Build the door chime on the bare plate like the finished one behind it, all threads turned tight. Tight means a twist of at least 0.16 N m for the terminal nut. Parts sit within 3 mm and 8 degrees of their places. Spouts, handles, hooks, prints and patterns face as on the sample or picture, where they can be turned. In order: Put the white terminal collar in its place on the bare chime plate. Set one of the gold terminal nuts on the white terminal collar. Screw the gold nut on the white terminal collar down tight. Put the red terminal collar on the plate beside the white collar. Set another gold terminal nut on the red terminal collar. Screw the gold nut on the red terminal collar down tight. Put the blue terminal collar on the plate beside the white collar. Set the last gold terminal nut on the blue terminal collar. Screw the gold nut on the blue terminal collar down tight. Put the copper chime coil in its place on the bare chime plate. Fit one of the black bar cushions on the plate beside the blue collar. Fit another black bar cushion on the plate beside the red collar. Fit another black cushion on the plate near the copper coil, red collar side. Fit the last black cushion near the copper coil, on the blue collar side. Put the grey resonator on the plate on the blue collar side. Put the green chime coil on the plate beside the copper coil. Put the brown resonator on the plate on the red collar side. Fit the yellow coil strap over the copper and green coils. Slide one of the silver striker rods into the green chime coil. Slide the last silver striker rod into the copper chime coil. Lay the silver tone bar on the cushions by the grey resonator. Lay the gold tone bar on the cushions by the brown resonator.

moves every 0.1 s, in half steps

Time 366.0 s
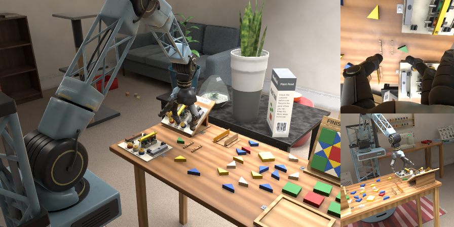C524 R514659572499600503432497573058t500450676i530621661m500531678r470625657e474519489

R532504501502558501500t500512500m500489500
R530504500502558501500t500512500m500489500
R532502501502558501500t500512500m500495500
R532504501499558502500t500512500m500495500
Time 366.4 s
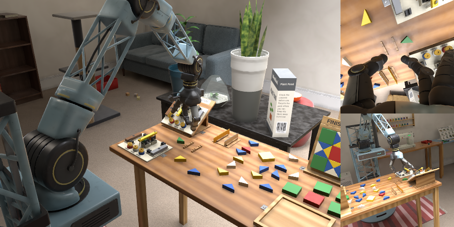C524 R520659572500600504467496594033t500463676i530621661m500519678r470625657e473521491

R530504502499558502500t500512500m500497500
R530504502500558500500t500512500
R532504501502558501500
R534504502502558501500t500503499i500503498m500494498r500498502
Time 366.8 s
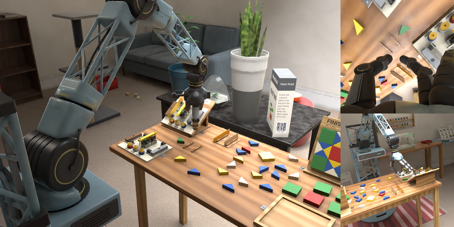C524 R526660572500600504508496600017t500476676i530621661m500516678r470625657e472523495

R537504501500560500500t500502500i500504496m500499500r500501500e482506516
R534504502501560498500t500504500m500501500
R533506504501558498500t500503499i500501499m500499499r500499500
R539504502501558498500t500505498i500494505m500494497r500495504
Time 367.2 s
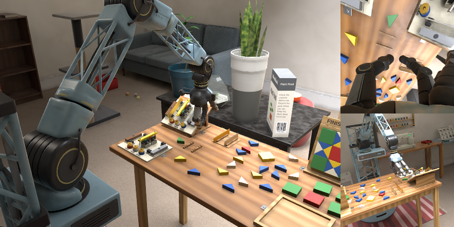C524 R533660573502600504548495588012t500479676i530624657m500515677r470624658e470526499

R540504503500558500500t500502500i500501500m500501501r500501499
R538504504501558498500t500501500i500501499m500499500r500504496
R538506504501558498500t500503499i500496503m500497499r500502498
R539504502501558498500t500500501i500502498m500503501r500505496
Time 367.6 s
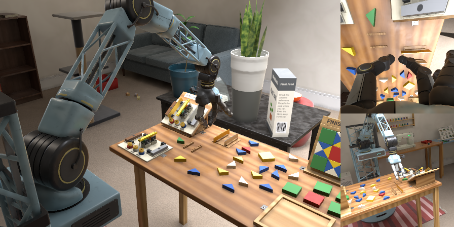C524 R541660574505600503579495561007t500482675i530622659m500512677r470619662e469530504

R539506502500558500500t500500501r500505496
R538506504499558497500r500505496
R539504502499558497500r500504496
R538504504501560498500
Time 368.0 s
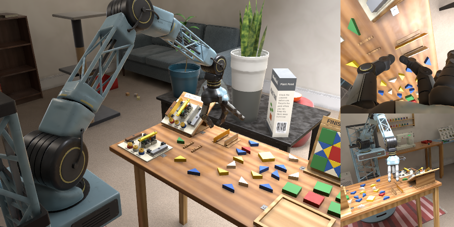C524 R549661574506600500597494524011t500482676i530624657m500516678r470623659e469535509

R539504502501560498500
R536506503500558500500r500504496
R536504503501558498500r500503497
R532504501501558498500e494526524
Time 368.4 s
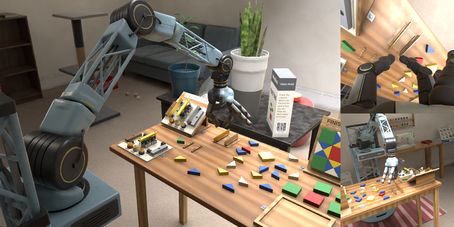C524 R557661574506600498598493483011t500482676i530625657m500516678r470621660e470542514

R525504502501558498500e492524523
R521506503501558498500r500503497
R522508501501558498500
R528512501500552500500r500503497
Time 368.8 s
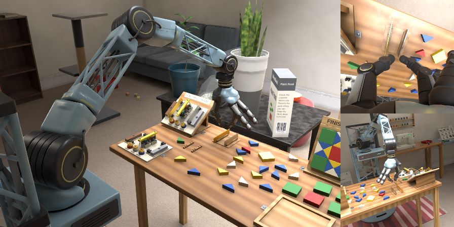C524 R562662575506600496583493445011t500482676i530625657m500516678r470619662e470548519

R533518504498540499500r500503497
R535534500498524499500r500503497
R527546499r500507494
R515546500
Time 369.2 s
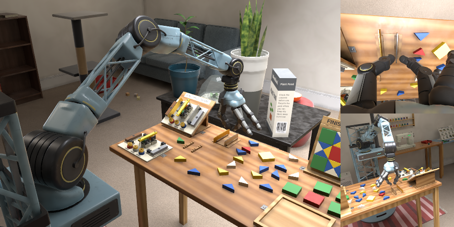C524 R568668575505600494570492430011t500482676i530625657m500516678r470618663e474556522

R505536502r500508493
R500520500r500503497
hold
hold
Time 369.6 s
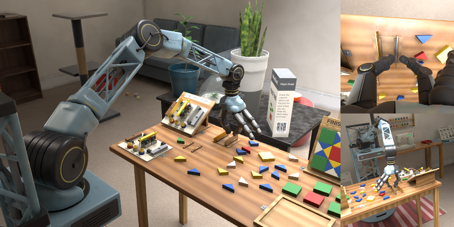C524 R568672575505600494571492430011t500482676i530625657m500516678r470624657e476559523

hold
R499516502
R501532503502502501500
R501540503
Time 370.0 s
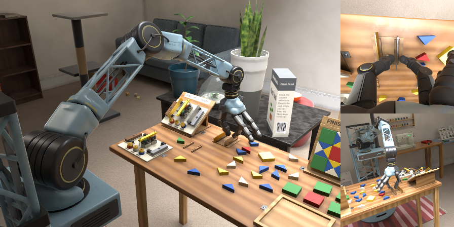C524 R568676576505600494570493429011t500482676i530625657m500516678r470625657e476560523

R502532501
R500520500
hold
hold
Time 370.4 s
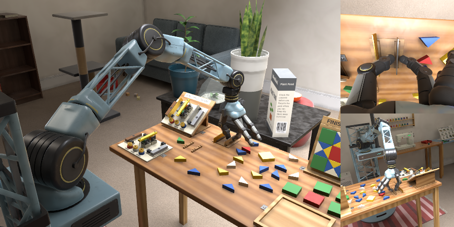C524 R569679576505600495570493429011t500482676i530625657m500516678r470625657e477562524

Rt500502500m500498500
Rt500505500m500495500
Rt500505500
Rt500505500m500495500
Rt500505500m500495500
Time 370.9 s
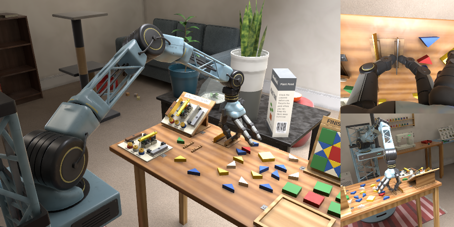C524 R568679576505600495570493429002t500486676i530625657m500511678r470625657e477562524

Rt500501500m500499500
Rt500503498i500498502m500495497r500497502
Rt500504497i500494505m500492496r500493506
Rt500504498i500493506m500493497r500493506
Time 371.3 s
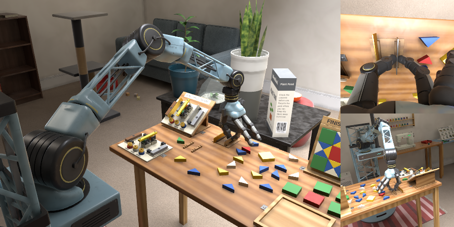C524 R568679576505600495570493429000t500487676i530623659m500510678r470622659e477562524

Rt500505498i500492506m500493497r500492506
Ri500492506r500492506
Ri500492506r500492506
Ri500492505r500492505
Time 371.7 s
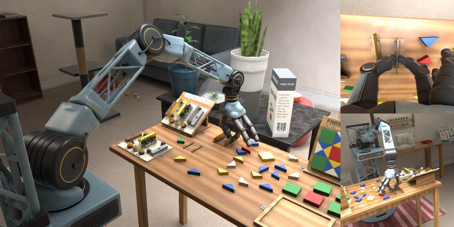C524 R568679576505600495570493429000t500488675i530614665m500510678r470613666e477562524

Ri500492505r500492505
Ri500492505r500493504
R500498500i500493504r500493504
R500494500
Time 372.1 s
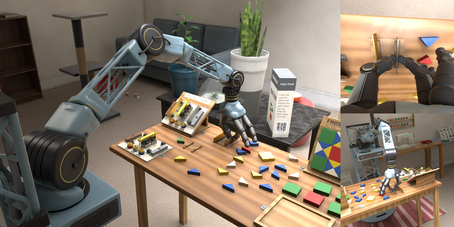C524 R568679576505600495570493429000t500488675i530603672m500510678r470603672e477562523

R500490500
R494482493
R483470484
R458458477
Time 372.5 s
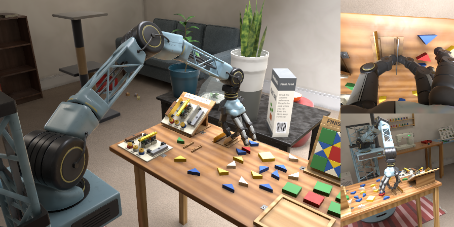C524 R567676574505600495570493429000t500488675i530601673m500510678r470600674e475559523

R429456473
R403464477
R387474479498500499500e405420487
R381482483e412420477
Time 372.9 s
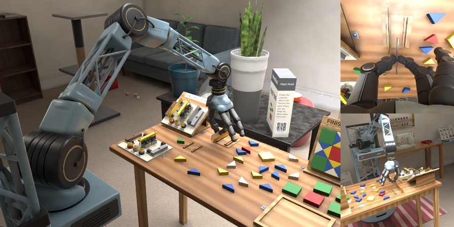C524 R550668569506600495570493429000t500488675i530601673m500510678r470600674e461543520

R378484484e436414457
R379488482e459412438
R379492482e471416432
R377502485e478428436
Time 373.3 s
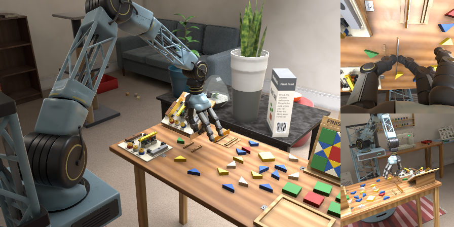C524 R526665566506600495570492429000t500488675i530601673m500510678r470600674e452528510

R377510485e483438440
R378516484e480450452
R380520484e480456456
R384520486e479462463
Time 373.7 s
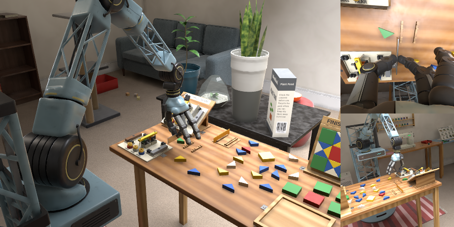C524 R501668563506600495570492429000t500488675i530601673m500510678r470600674e448519502

R393522486500498500500e482468466
R410520491e485476474
R434522495e491488485
R462520501
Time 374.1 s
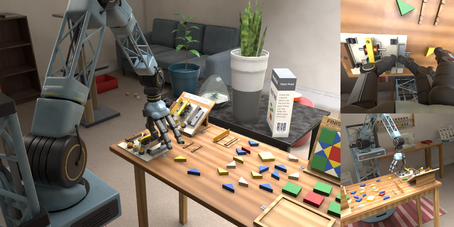C524 R483672561507600495571492430000t500488675i530601673m500510678r470600674e445516499

hold
hold
hold
hold
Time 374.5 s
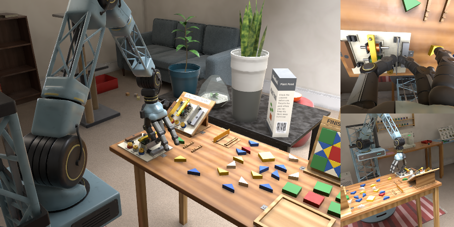C524 R481673561507600495571492430000t500488675i530601673m500510678r470600674e445516499

R502504501497500501500t500506498m500491496r500501500
R504506502t500510496m500484493r500501499e507496494
R504510502t500514494i500498501m500479490r500499500e509496495
R500510500i500496502r500497501e505494493
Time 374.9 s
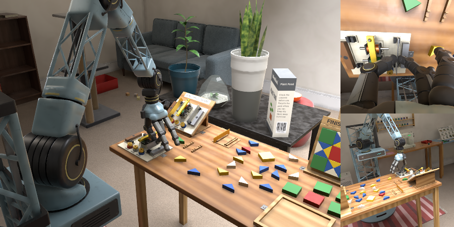C524 R481674561506600494571491430000t500488675i530601673m500509677r470601673e446517500

R500514500i500495502r500496502e500496496
R500516500i500496502r500496502e499498497
R503518499m500479490r500496502e499500497
R500518500e499498497
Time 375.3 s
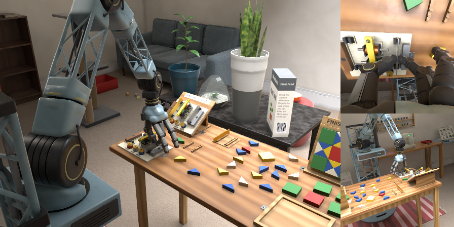C524 R481676561506600494571491430000t500489675i530596675m500509677r470597675e447518501

Re500498496
hold
hold
hold
Rt500507497m500489495
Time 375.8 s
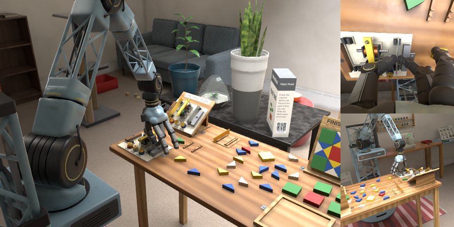C524 R481677561506600494571491430000t500489675i530596676m500509677r470595676e447519502

Rt500499500m500499500
Rm500501500
Rt500499500
Rt500499500
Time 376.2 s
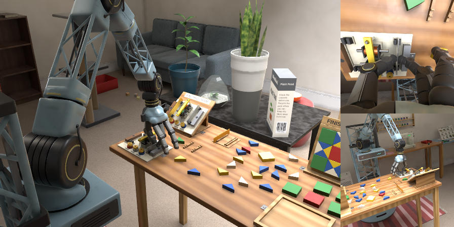C524 R481677561506600494571491430001t500487675i530596676m500511678r470595676e447519502

Rt500499500m500501500
Rt500496500m500504500
Rt500495500
Rt500497500
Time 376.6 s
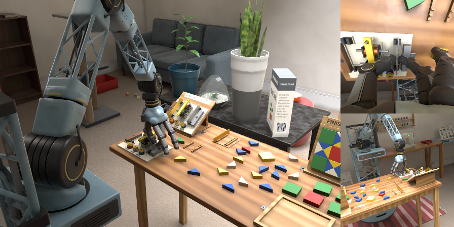C524 R481678561506600494571491430006t500484676i530596676m500513677r470595676e447519502

hold
Rm500502500
R503488499
R508466501m500502500
R533454510i500510495r500510495
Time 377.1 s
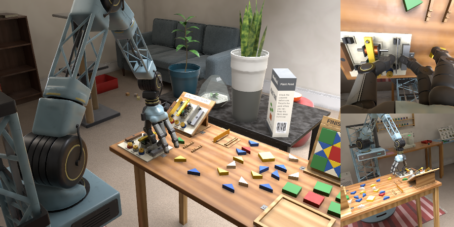C524 R482675561506600494571491430009t500483676i530596676m500515677r470595676e447517500

R573458523i500517491r500517491
R608474532t500499500i500517490r500517490
R624486537i500516489r500516489
R625492538i500513490r500514490
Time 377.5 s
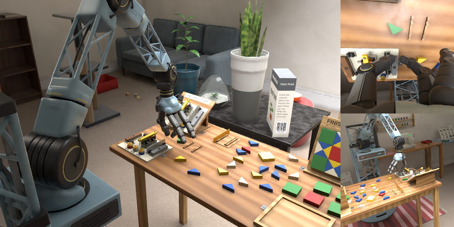C524 R497668566506600493571491430010t500483676i530612667m500516677r470611667e455520500

R625496538i500510492r500510492e566534509
R625498538r500506495
R628500537
R627504539i500501499
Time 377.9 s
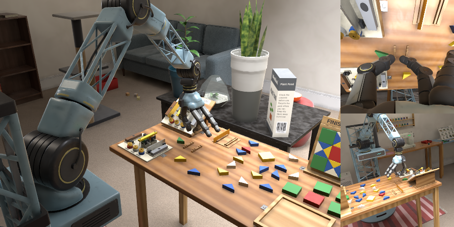C524 R522667574505600493571491430010t500482676i530624658m500516677r470624658e469530504

R627508539
R624510537
R616510534
R595516527
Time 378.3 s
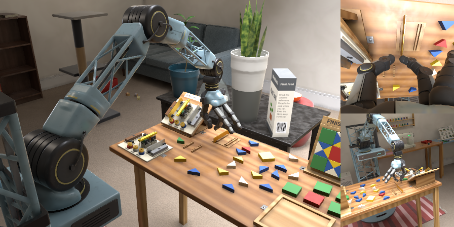C524 R550668582505600493571491430010t500482676i530624657m500516677r470624657e482544509

R562526518
R531526509
R511514505
hold
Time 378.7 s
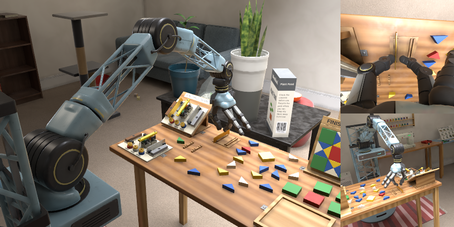C524 R559672585505600493571491430010t500482676i530624657m500516677r470624657e488553511

R500502500
hold
hold
hold
R497518501502502501500
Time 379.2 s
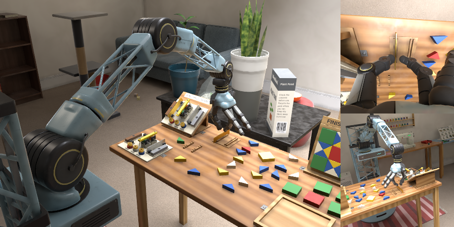C524 R559672585506600494571491430010t500482676i530624657m500516677r470624657e488552511

R497532503
R498542504
R499534502
R500520500
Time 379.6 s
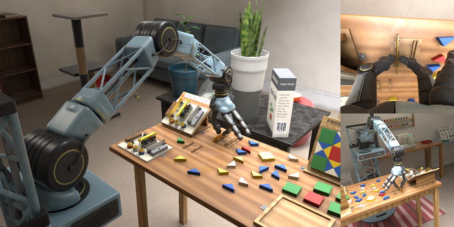C524 R558678585505600494570492429010t500482676i530624657m500516677r470624657e489556513

hold
hold
Rt500501500
Rt500504500m500497500
hold
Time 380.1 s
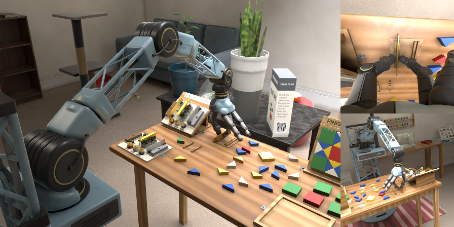C524 R558679585506600494570492429007t500484676i530624657m500515677r470624657e489556513

Rt500504500m500497500
Rt500504500m500496500
Rt500504500
Rt500504500m500496500
Rt500501500m500499500
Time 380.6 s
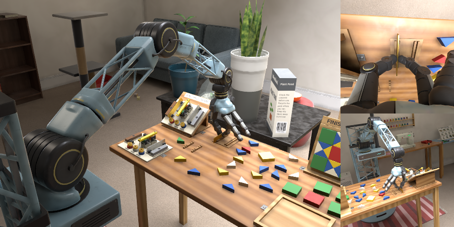C524 R558679585506600494570492429000t500488676i530624657m500512678r470624657e489556513

Rt500503498i500496503m500494497r500496503
Ri500493506m500493497r500493506
Rt500505498i500492506m500492497r500492506
R500502500i500492506m500493498r500492506
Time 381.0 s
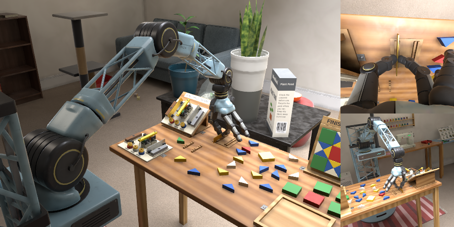C524 R558679585505600494570492429000t500488675i530618662m500510677r470618662e489556513

Ri500492506r500492506
Ri500492505r500492505
Ri500492505r500492505
Ri500492505r500492505
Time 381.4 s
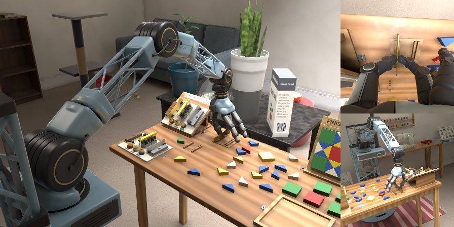C524 R558679585506600494570492429000t500488676i530608669m500510678r470608669e489556513

Ri500493504r500493504
R500498500i500494503r500494503
R500494500
R500490500
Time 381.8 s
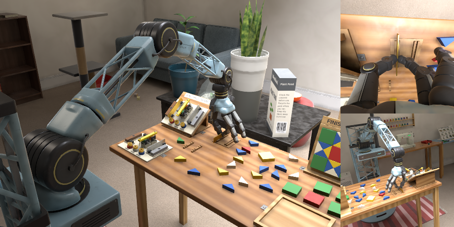C524 R558679585505600494570492429000t500488676i530601673m500510678r470601673e489556513

R499478497
R497456497
R490426493e484442471
R478400490
